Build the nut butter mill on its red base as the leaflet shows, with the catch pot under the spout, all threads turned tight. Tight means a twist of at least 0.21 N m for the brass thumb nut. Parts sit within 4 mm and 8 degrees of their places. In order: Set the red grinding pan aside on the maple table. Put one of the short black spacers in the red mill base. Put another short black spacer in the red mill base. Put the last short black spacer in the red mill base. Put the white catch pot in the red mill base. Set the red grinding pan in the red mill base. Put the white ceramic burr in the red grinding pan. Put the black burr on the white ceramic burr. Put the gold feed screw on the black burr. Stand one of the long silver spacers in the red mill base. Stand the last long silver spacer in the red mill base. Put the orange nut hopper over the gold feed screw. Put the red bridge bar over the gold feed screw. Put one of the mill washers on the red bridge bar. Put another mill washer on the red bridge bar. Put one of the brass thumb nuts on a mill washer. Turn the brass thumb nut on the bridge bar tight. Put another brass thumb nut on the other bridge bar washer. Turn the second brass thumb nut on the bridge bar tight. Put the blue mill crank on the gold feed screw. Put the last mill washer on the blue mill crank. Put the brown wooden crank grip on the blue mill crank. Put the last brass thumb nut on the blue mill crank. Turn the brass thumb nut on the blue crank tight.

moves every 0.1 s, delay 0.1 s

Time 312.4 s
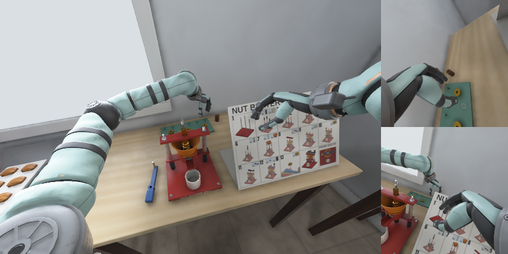C539 R538553319451586514497482598026t513520605i520559605m506559605e612539239 L507586385500600499438499422043t513487605i517433605m503430605e429548329 E528529

L502538521m500501500
L501533516
L501524508
L500516502
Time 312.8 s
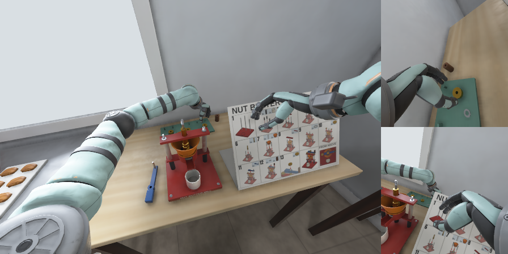C539 R538553319451586514497482598026t513520605i520559605m506559605e612539239 L508603395500600499438499422045t513489605i517432605m503431605e436557330 E528529

L500507500
L500502499
L500499498
hold
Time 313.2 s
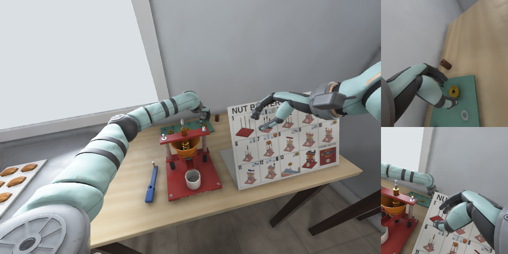C539 R538553319451586514497482598026t513520605i520559605m506559605e612539239 L509608396500600500438500422045t513490605i517432605m503431605e437560330 E528529

hold
L499505499
L499512499
L499513499500501499500
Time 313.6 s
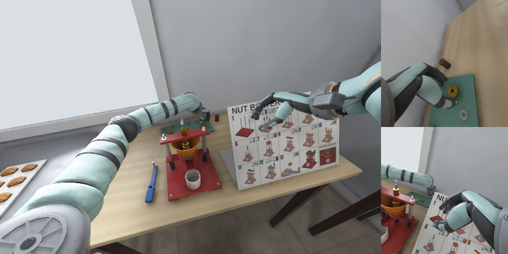C539 R538553319451586514497482598026t513520605i520559605m506559605e612539239 L508611396500600500438500422045t513490605i517432605m503431605e437562330 E528529

L499511499
L500506499500500500500
L500500498
hold
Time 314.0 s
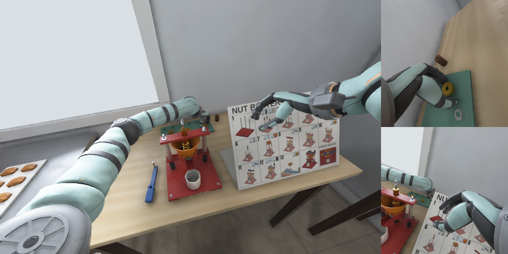C539 R538553319451586514497482598026t513520605i520559605m506559605e612539239 L508614396500600500437500422045t513490605i517432605m503431605e437564330 E528529

hold
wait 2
Lt500495500i500505500m500505500
hold
Li500505500m500505500
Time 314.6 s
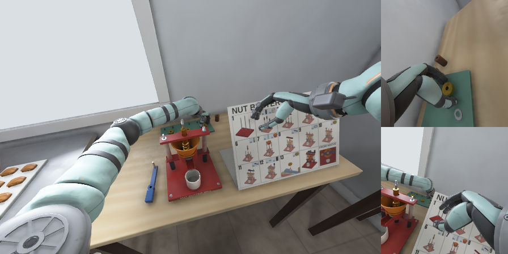C539 R538553319451586514497482598026t513520605i520559605m506559605e612539239 L508614396500600500437500422041t513488605i517434605m503433605e437563330 E528529

Lt500496500i500505500m500505500
Lt500496500i500505500m500505500
Lt500496500i500505500m500505500
Lt500496500i500505500m500505500
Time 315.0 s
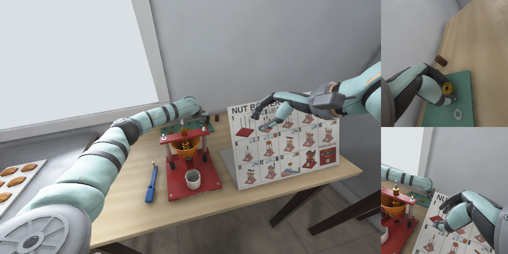C539 R538553319451586514497482598026t513520605i520559605m506559605e612539239 L508614396500600500437500422030t513483605i517440605m503440605e437563330 E528529

Lt500495500i500505500m500505500
Li500501500m500505500
Lt500501500m500505500
Lt500495499i500504499m500501499
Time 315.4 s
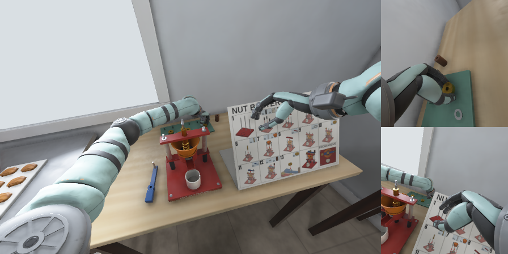C539 R538553319451586514497482598026t513520605i520559605m506559605e612539239 L508614396500600500437500422024t513481605i517443606m503445606e437563330 E528529

Lt501487497i500510498m500503499
Lt501482495i500511497m500503498
Lt501484496m500504498
L500495499t501484496i499511497m500505498
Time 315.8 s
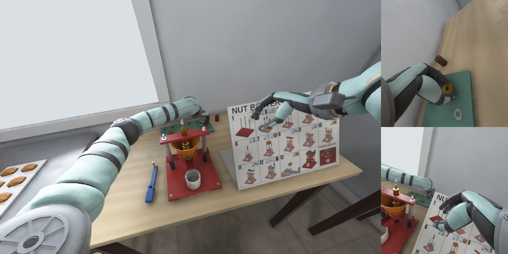C539 R538553319451586514497482598026t513520605i520559605m506559605e612539239 L508614396500600500437500422022t512479604i518444606m503445605e437563330 E528529

L500489499t502484496
L500484498i499512497
L500481498t502483495i500512496
L499485498t502482495i500513496e502491501
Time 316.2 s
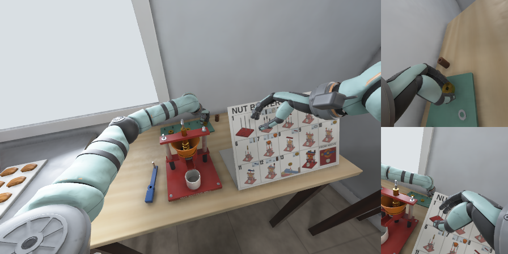C539 R538553319451586514497482598026t513520605i520559605m506559605e612539239 L508610396500600500437500422021t513479604i517444606m503446605e437562330 E528529

L500492499t502480494i500514495m501506498
L500496499t502479493i499515495
hold
hold
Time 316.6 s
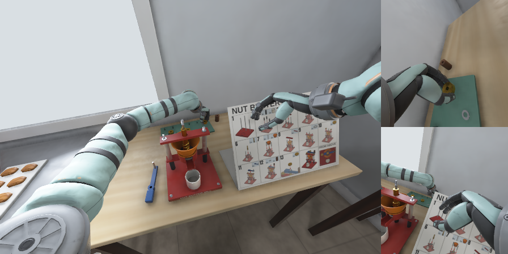C539 R538554319451586514497482598026t513520605i520559605m506559605e612539239 L508608396500600500437500422021t512479604i518445606m504446605e437559330 E528529

L499491493
L499483487500499500500
L498474481500498499500
L497468476500497499500
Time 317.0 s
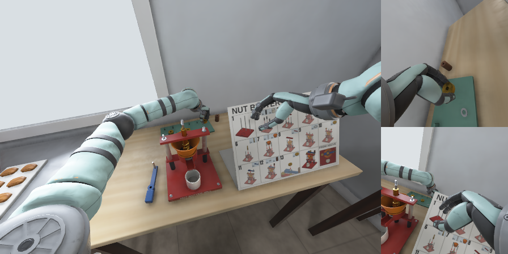C539 R538554319451586514497482598026t513520605i520559605m506559605e612539239 L508603393500600500438500421021t512479604i518445606m504446605e434557330 E528529

L497464471499497499500
L498462467499497499500
L498462464499497499500
L497464462499497499500
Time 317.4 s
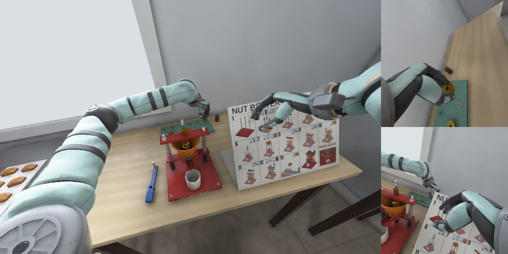C539 R538554319451586514497482598026t513520605i520559605m506559605e612539239 L507588380503600500442501419021t512479604i518445606m504446605e426549329 E528529

L496467459499497500500
L496469457499497500500
L496471457499497499500
L497472456499497499500
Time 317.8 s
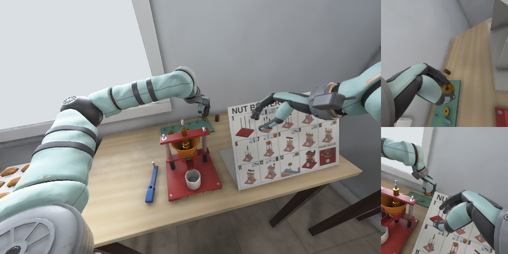C539 R538554319451586514497482598026t513520605i520559605m506559605e612539239 L505573360504600500446502416021t513479604i518445606m504446605e418538325 E528529

L497473456499497499500
L496474457499497499500
L497477460499497500500
L497482466499497500500
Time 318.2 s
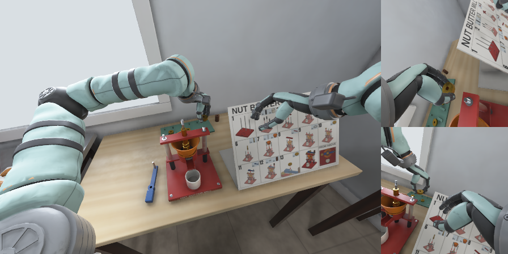C539 R539554319451586514497482598026t513520605i520559605m506559605e612539239 L503564345506600500450503413021t512479604i518445606m504446605e415532322 E528529

L499494478
L500504489
L500505496
hold
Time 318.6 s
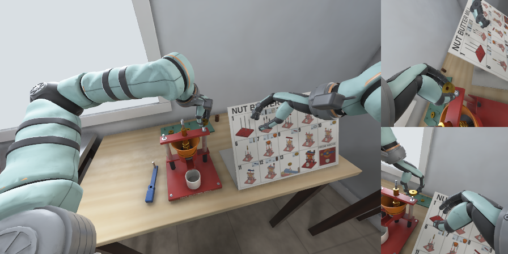C539 R539554319451586514497482598026t513520605i520559605m506559605e612539239 L503563337506600499452502412021t513479604i518445606m504446605e415529321 E528529

L500499498
hold
hold
hold
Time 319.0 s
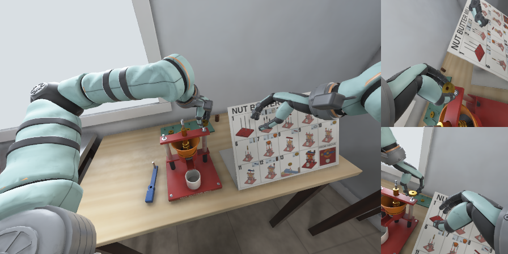C539 R539554319451586514497482598026t513520605i520559605m506559605e612539239 L503564337506600499452502412021t512479604i518445606m504446605e415529321 E528529

Lt503479494
hold
L500499499
L500500499
L500501499
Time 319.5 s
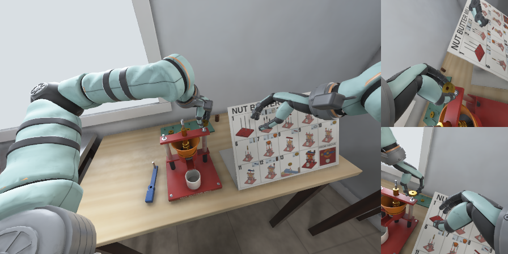C539 R539554319451586514497482598026t513520605i520559605m506559605e612539239 L503564337506600499452502412021t513479605i518445606m504446605e415529321 E528529

L500501499
L500502498
L500502498
L500502499
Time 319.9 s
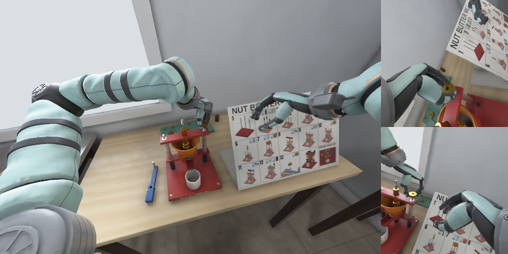C539 R539554319451586514497482598026t513520605i520559605m506559605e612539239 L503565337506600499452502412021t513479605i518445606m504446605e415530321 E528529

hold
hold
L500499498
hold
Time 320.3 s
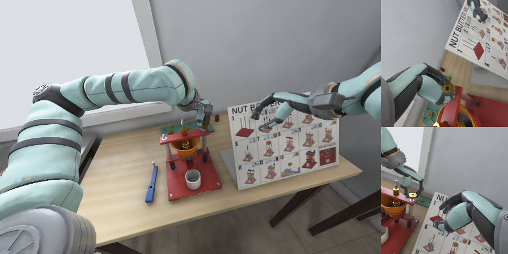C539 R539554319451586514497482598026t513520605i520559605m506559605e612539239 L503566337506600499452502412021t513479605i517445606m504446605e415530322 E528529

hold
hold
L500503499
L500506499
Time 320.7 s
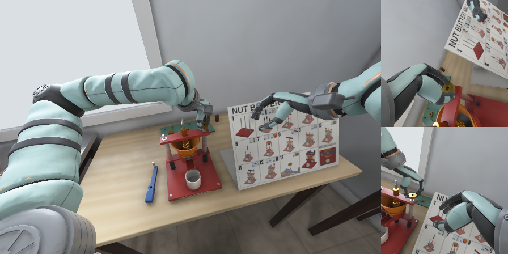C539 R539554319451586514497482598026t513520605i520559605m506559605e612539239 L503566337506600499452502412021t513479605i517445606m504446605e415530322 E528529

L500504499
hold
L500499498
hold
Lt502484496i500512497m500504499
Lt501494499i500504499m500501500
Lt500501500i500499500m500499500
Lt500501500m500499500
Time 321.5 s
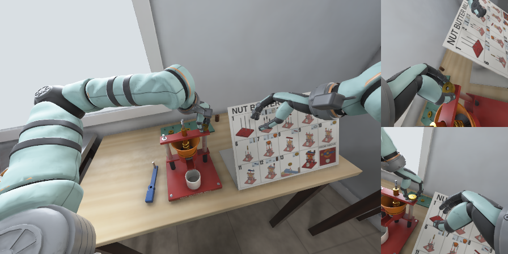C539 R539554319451586514497482598026t513520605i520559605m506559605e612539239 L503568337506600499452502412024t513480605i518443606m503445605e414531322 E528529

Lt500502500i500499500m500498500
Lt500502500i500498500m500498500
Lt500505500i500494500m500494500
Lt500504500
Lt500501500i500497500
hold
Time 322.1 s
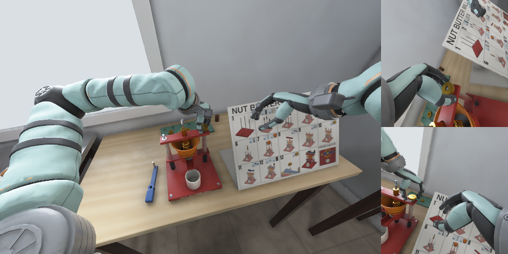C539 R539554319451586514497482598026t513520605i520559605m506559605e612539239 L503568337506600499452502412034t513485605i518437606m503438605e414531322 E528529

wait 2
L491499499501500503500
L485500497501500506500
L503500489
L525499484i500502499
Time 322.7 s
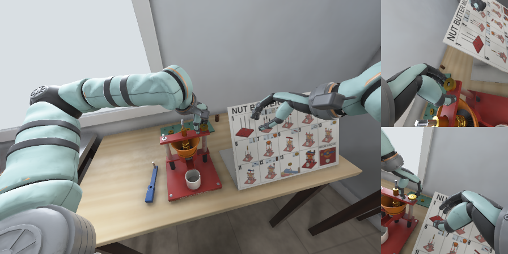C539 R539554319451586514497482598026t513520605i520559605m506559605e612539239 L500569337501600500452500412034t513484605i518436606m503438605e413530321 E528529

L528499494i500505499
L516499508
L491498517
L471498517500500500500
